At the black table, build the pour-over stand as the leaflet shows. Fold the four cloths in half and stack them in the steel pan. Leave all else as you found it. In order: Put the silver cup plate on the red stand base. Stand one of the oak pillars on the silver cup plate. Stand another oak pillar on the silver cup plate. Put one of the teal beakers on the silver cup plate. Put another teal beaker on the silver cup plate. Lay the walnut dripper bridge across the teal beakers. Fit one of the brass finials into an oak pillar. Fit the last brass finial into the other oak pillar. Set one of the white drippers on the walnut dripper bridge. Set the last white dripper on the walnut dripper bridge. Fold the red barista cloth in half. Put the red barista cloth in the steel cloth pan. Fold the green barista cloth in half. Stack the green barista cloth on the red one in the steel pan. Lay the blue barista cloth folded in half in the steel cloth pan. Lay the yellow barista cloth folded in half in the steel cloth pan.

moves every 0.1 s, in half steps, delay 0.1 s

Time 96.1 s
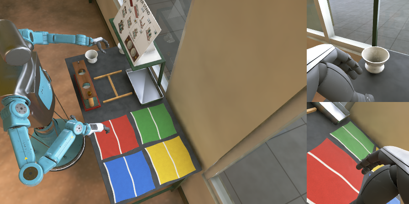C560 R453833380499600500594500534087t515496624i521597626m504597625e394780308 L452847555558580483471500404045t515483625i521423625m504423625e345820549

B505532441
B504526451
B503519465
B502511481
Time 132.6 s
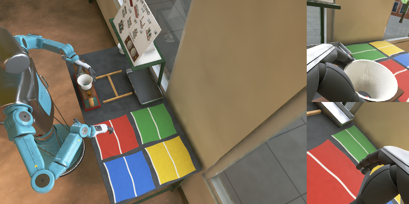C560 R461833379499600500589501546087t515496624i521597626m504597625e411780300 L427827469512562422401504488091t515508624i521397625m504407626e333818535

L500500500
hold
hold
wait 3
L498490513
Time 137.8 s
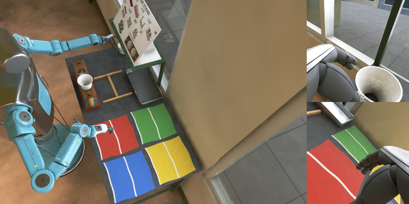C560 R461833379499600500589501546087t515496624i521597626m504597625e411780300 L471858580576564490488500401096t515513623i521395624m504394625e368819524

L510508499
L510508499
L510508499
L508508499
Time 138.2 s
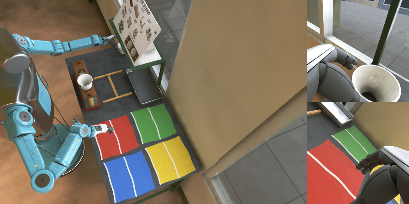C560 R461833379499600500589501546087t515496624i521597626m504597625e411780300 L473859580576564490488500401096t515513623i521395624m504394625e371818524

L508508499
L508506499
L510506499
L508508499
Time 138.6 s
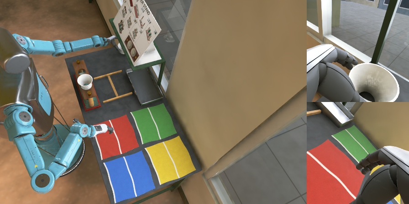C560 R461833379499600500589501546087t515496624i521597626m504597625e411780300 L474860580576564490488500401096t515513623i521395624m504394625e373817523

L508508499
L508508499
L510508499
L510506499
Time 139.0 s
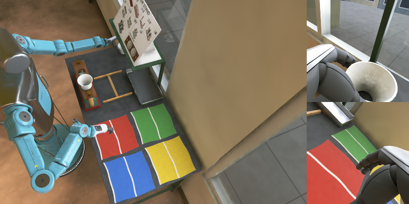C560 R461833379499600500589501546087t515496624i521597626m504597625e411780300 L476862579576564490488500401096t515513623i521395624m504394625e376816522

L508506499
L504506499
hold
hold
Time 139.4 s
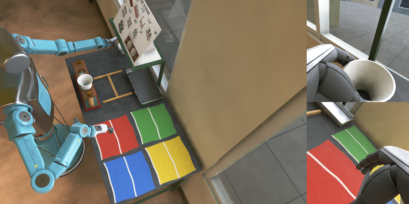C560 R461833379499600500589501546087t515496624i521597626m504597625e411780300 L478863579576564490488500401096t515513623i521395624m504394625e379814522

Lt500499500i500503501m501502500
Lt500495501i500510501m501506500
Lt500494501i500509501m500506500
Lt500491501i500507500m500506500
Lt500492500i500506500m500506500
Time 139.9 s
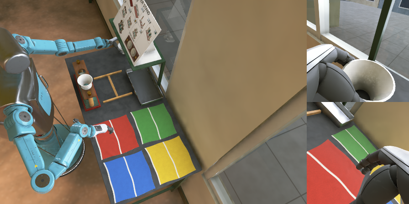C560 R461833379499600500589501546087t515496624i521597626m504597625e411780300 L478864579576564490488500401093t515508624i521403625m504398625e379814522

Lt500494500i500506500m500506500
Lt500494500i500506500m500506500
Lt500493500i500506500m500506500
Lt500497500i500501500m500505500
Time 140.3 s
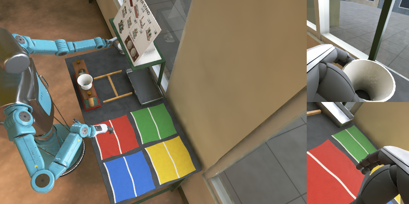C560 R461833379499600500589501546087t515496624i521597626m504597625e411780300 L478864579576564490488500401077t515500624i521410625m504406625e379814522

Lt500499500m500505500
Lm500505500
Lm500505500
Lm500505500
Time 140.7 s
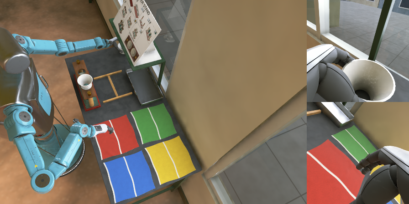C560 R461833379499600500589501546087t515496624i521597626m504597625e411780300 L478864579576564490488500401072t515498624i521410625m504412625e379814522

Lm500505500
Lm500505500
Lm500505500
Lt500492501i500505501m500501500
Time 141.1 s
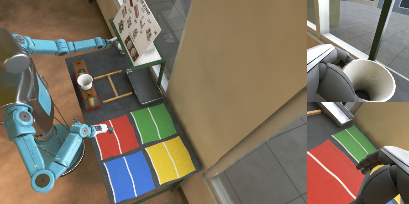C560 R461833379499600500589501546087t515496624i521597626m504597625e411780300 L478864579576564490488500401070t515499624i521410625m504418625e379814522

Lt500485501i500509501m500501500
Lt501479500i500512500m500503499
Lt501482500m500505499
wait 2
L497486499
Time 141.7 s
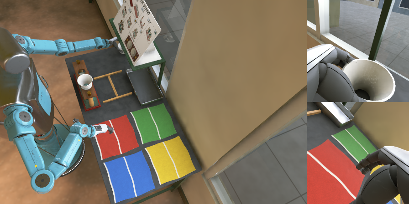C560 R461833379499600500589501546087t515496624i521597626m504597625e411780300 L478864579576564490488500401066t515496624i521411625m504418625e379814522

L495472497
L487458494500502500500
L479454486500504500500e447522517
L467456475500508500500
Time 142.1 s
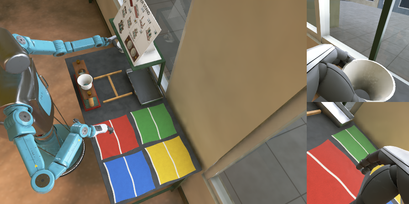C560 R461833379499600500589501546087t515496624i521597626m504597625e411780300 L476857578576564490487500401066t514496624i521412625m504418625e375817523

L459464465500512500500
L457470459500514500500
L457474457500514500500
L454476456499516498500
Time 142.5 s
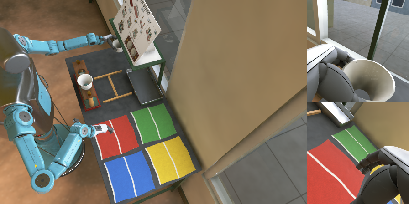C560 R461833379499600500589501546087t515496624i521597626m504597625e411780300 L467850571575565484479500402066t514496624i521412625m504418625e360822526

L453474458497516499500t503483500i499512500
L455474458498516501500
L457474457500516500500
L459472458500518500500e440484523
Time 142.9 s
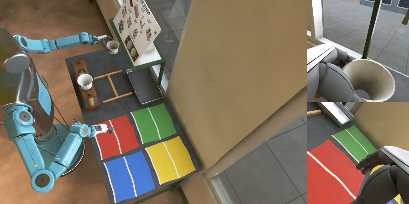C560 R461833379499600500589501546087t515496624i521597626m504597625e411780300 L458845561572565476469499405066t515496624i521412625m504418625e347823529

L461468458497518499500e444476529
L465466457498522501500
L469466457500524500500
L474462458500524500500
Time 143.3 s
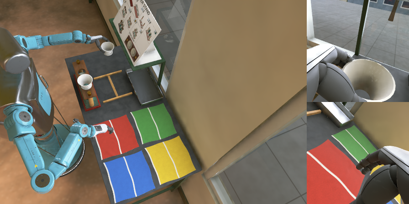C560 R461833379499600500589501546087t515496624i521597626m504597625e411780300 L450839552568565466456499410066t516496624i521412625m504418625e335819534

L474462458500524500500
L476460457499526498500
L478462457499526498500
L478462459498526501500
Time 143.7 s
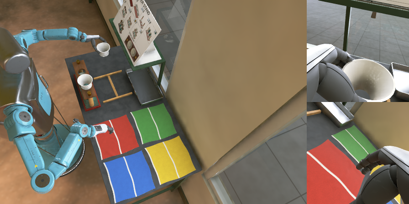C560 R461833379499600500589501546087t515496624i521597626m504597625e411780300 L444831543561564454441499419066t516496624i521412625m504418625e328811540

L476462459498526501500
L476462459500524500500
L478464457500524500500
L478464457500526500500t501483500
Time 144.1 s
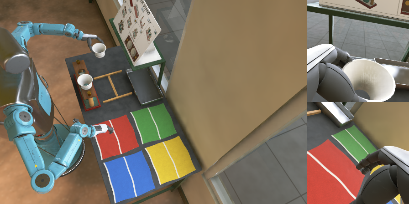C560 R461833379499600500589501546087t515496624i521597626m504597625e411780300 L438823532551564443426499433066t516496624i521412625m504418625e323799546

L477466455500526500500
L476470453500526500500
L476478451498524501500
L475486447498524501500
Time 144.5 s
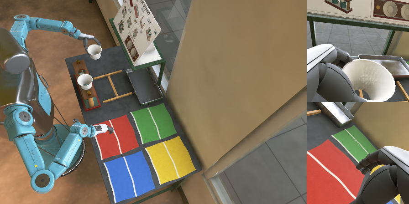C560 R461833379499600500589501546087t515496624i521597626m504597625e411780300 L433817523541565436416499446066t515496624i521412625m504418625e321792549

L474492445500526500500
L473496443500526500500
L473498442500524500500
L473500442500524500500
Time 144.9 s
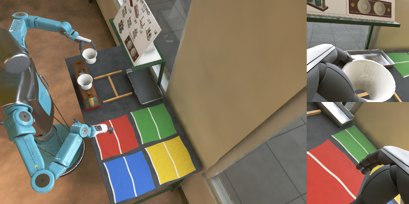C560 R461833379499600500589501546087t515496624i521597626m504597625e411780300 L427816512529565429408499462066t515496624i521412625m504418625e319789550

L471500442500524500500
L466506446498524501500
L463512451498522501500
L464518461500516500500
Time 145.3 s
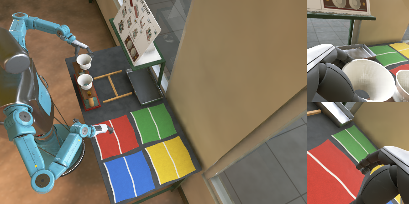C560 R461833379499600500589501546087t515496624i521597626m504597625e411780300 L420817500516564425403499478066t515496624i521412625m504418625e319789549

L471524474500510500500
L483526487
L494522494500502500500
L499514498
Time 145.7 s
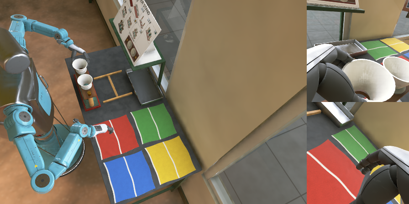C560 R461833379499600500589501546087t515496624i521597626m504597625e411780300 L415821495512564424401499484066t515496624i521412625m504418625e316792548

hold
hold
Lt500483500
hold
hold
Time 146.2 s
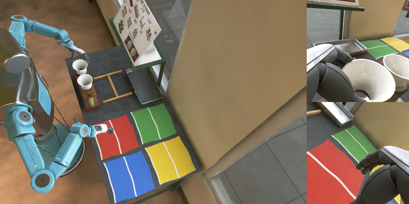C560 R461833379499600500589501546087t515496624i521597626m504597625e411780300 L415823495511564424401499484066t515496624i521412625m504418625e316793547

L499502503498500501500
L499506503
L499510503497500499500
L500510500
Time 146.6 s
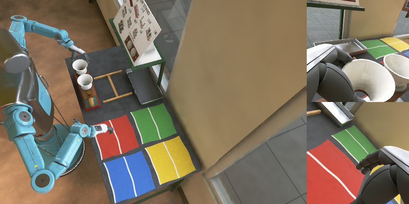C560 R461833379499600500589501546087t515496624i521597626m504597625e411780300 L415823495511564424401499484066t514496624i521412625m504418625e315794547

L500510500
L500508500
L500510500
L500510500t503483500
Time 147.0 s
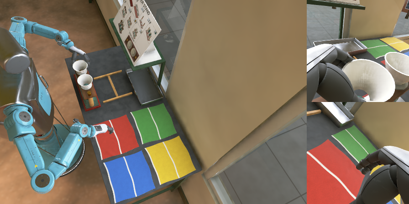C560 R461833379499600500589501546087t515496624i521597626m504597625e411780300 L415825495512563423401499484066t514496624i521412625m504418625e315795546

L500506500
hold
hold
L500502500t500492500i500506500m500502500
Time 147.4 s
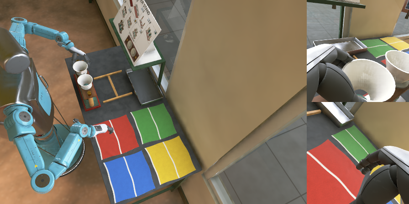C560 R461833379499600500589501546087t515496624i521597626m504597625e411780300 L415827495512563423401499484067t515497624i521411625m504418625e315796546

Lt499500500i500501500m500500501
Lt500501500i500499500m500499500
Lt500501500i500498500m500498500
Lt500502500i500498500m500497499
Lt500502500i500497500m500497500
Lt500508500i500492500m500488500
Lt500512499i500488500m500482500
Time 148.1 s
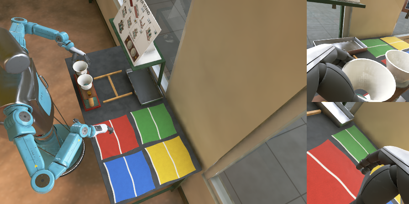C560 R461833379499600500589501546087t515496624i521597626m504597625e411780300 L415827495512563423401499484074t515500624i521408625m504414625e315796546

Lt500511499i500489499m500482500
Li500494499
hold
hold
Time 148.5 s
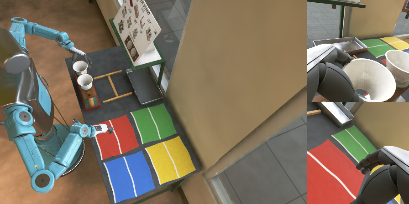C560 R461833379499600500589501546087t515496624i521597626m504597625e411780300 L415827495512563423401499484096t515512623i521396625m504395625e315796546

hold
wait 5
R502500506t500502501 L498488513
R501500510500502500500t500508501i500497500m500498500 L497476528
R501500516t500501500i500501500m500500499 L493466542
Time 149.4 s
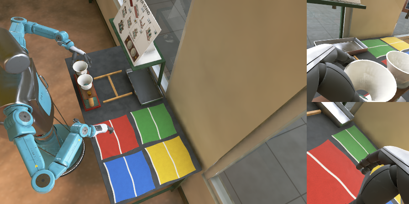C560 R461833380499600500589501546086t515497625i521597626m504597625e411780301 L415825497512563423401499484096t515512623i521395624m504394625e315795546

R502500520500502500500t500506501i500497501m500498500 L491458551
R503500522500502500500t500498499i500500499 L492452559
R504502524500504500500t500502500i500498500m500498500 L496452564500496500500t500499501i500501501m500501500
R504502526t500509500i500495500m500496500 L509470560501486502500
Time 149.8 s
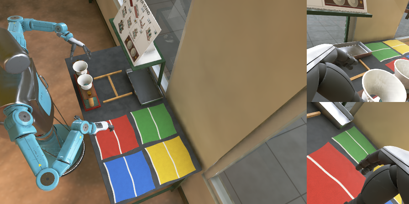C560 R461833385499600500590501544079t515500625i521595626m504595625e415785305 L413815510513563424401499483096t515512623i521395625m504394625e311793545

R504500524500502500500t500500499i500498500m500498500 L523492551503476501500t500497501i500502501m500503500
R504500524500504500500t500502500i500498500m500498500 L532508540503472501500t500496501i500503501m500502500
R504502524t500496499i500501499 L534516533503470501500t500491502i500508502m500503500
R504502524500502500500i500500499 L535522531503468501500t500499500i500502500m501500500e508472512
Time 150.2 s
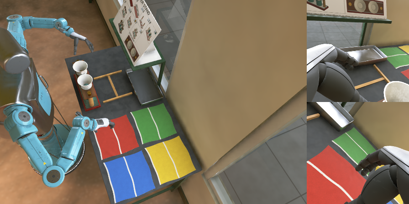C560 R462833390499600500591501542074t515504625i521592626m504593625e418788308 L418815518524564427405498468096t515508624i521398625m504396625e311791546

R504500524499502498500t500499500m500498500 L537522530504468499500t500496501i500503500m500503500e511470513
R504500524499504498500t500503500i500498500 L537520530504468499500t500501500i500499499
R504500526500504500500t500502500m500498500 L537520530503468501500t500498500m500501500
R504500526t500505500i500495500 L538520526504468501500t500493501i500503501m500502500
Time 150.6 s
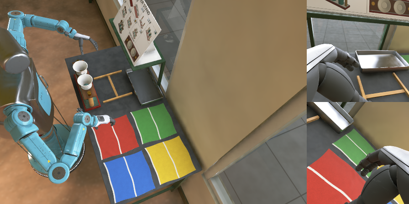C560 R463833395500600500592500540072t515504625i521591625m504591625e422792313 L427819525539566436415499447090t515505625i521402626m504399625e314786549

R504502524500502500500t500501500i500498500m500498500 L542518520507472502500t500498499i500505500m500505500
R503502522500502500500t500506500i500496500m500497500 L547512497513484506500t500498499e551560494
R503500522500504500500t499500500i500499500m500498500 L552506473519498513500t500500499m500505500e570570490
R505500523 L555500455522508516500t500496500i500503500m500505500e587564489
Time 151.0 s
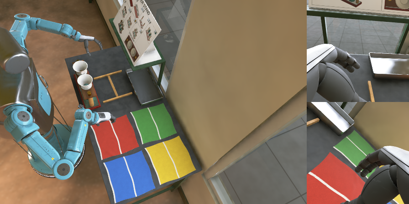C560 R464833400500600500592500538065t516508625i521587625m504588625e425795318 L436823527546571447424500435081t515501624i521407626m504404625e321791549

R505500523500502500500t500499500m500499500 L553498449524512515500t500495500i500504500m500505500
R504502524500502500500 L550498448524512515500t500495500i500505500m500505500
R502500525500504500500t500501500i500498500m500498500 L550498446524512515500t500496500i500504500m500505500
R504500524t500504500i500496500 L550498448524514515500t500495500i500504500m500505500
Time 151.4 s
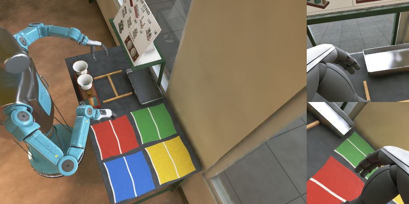C560 R464834405499600500593501536065t515507625i521587625m504587625e429799325 L447824515531585458418502442069t515495624i521412626m504410625e346804545

R504500524500504500500t500501500i500498500 L550498448522514516500i500504500m500505500
R504502524t500503500i500497500m500499500 L548498447522512516500t500496500i500504500m500505500
R504502524500502500500t500509500i500493500m500496500 L547498445524512515500t500496500i500504500m500505500
R504500524502502499500t500500499i500499500m500499500 L537492438524512515500t500496500i500504500m500505500
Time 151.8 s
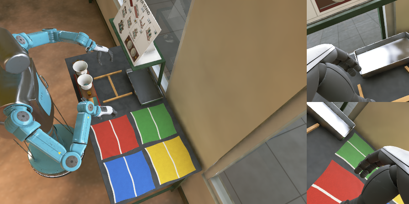C560 R465834410499600500594501534057t515511625i521582625m504585625e432801331 L457824505517594471413501450059t515491624i521416626m504417625e366806538

R504500524502504499500t500506500i500496500m500497500 L521484428523514514500t500499500i500501500m500501500
R504500524499504498500t500497500i500502500 L503476423520514510500t500494500i500504500m500502500
R504500524t500499500i500501500 L491472421520514508500t500498500i500501500m500501500
R502500525500502500500t500498500m500499500 L484470419517514507500t500495500i500504500m500503500
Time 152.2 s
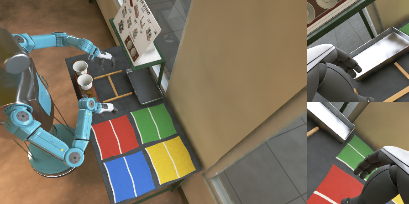C560 R466834415500600500595500532053t515513624i521581625m504583625e433802335 L459820492508598484409500458052t515487624i521420626m504419625e378804531

R504502524500504500500t500501500i500499500m500498500 L484470417517514507500t500501500i500499500m500501500
R503502522t500501500i500499500 L487474427515512508500i500499500m500499500e553476462
R504500520500502500500 L488476437513512506500i500499500m500499500
R502500514 L491482452510510505500
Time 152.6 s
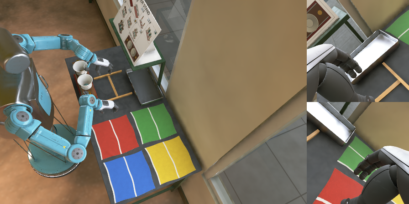C560 R467834419500600499595500530053t515513624i521581625m504581625e435803341 L456815476502600495406500467051t515486624i521420626m504420625e390800523

R501500510500502500500 L493486465508506504500e525480479
R500500506 L496492480e514482491
L498498492
L499500498500502500500
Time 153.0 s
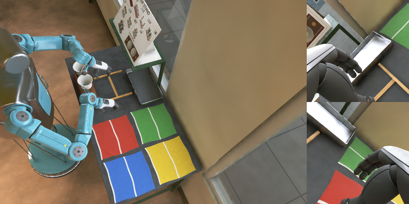C560 R467834421500600499596500529053t515513624i521581625m504581625e436803343 L454812470500600500405500470052t515487624i521420626m504420625e395796519

hold
L500500500
Le501490508
Le502464520
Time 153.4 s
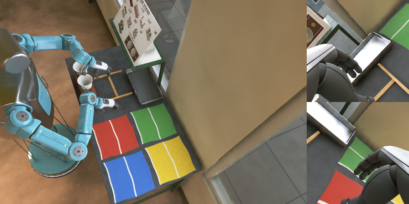C560 R467834421500600500596500529053t515513624i521581625m504581625e436803343 L454812470500600500404500471052t515487624i521420626m504420625e395796519

Le503440530
Le502428533
L500500500e501426529
Le501424523
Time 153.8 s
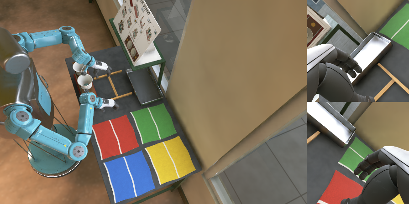C560 R467834421500600500596500529053t515513624i521581625m504581625e436804343 L454812470500600500404500471052t515487624i521420626m504420625e396782525

Le499424517
Le499424511
Le498432507
hold
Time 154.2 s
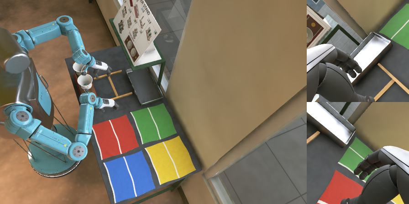C560 R467834421500600499596500529053t515513624i521581625m504581625e436804343 L454812470500600500404500471052t515487624i521420626m504420625e396770528

hold
hold
hold
B500498500
B499490502
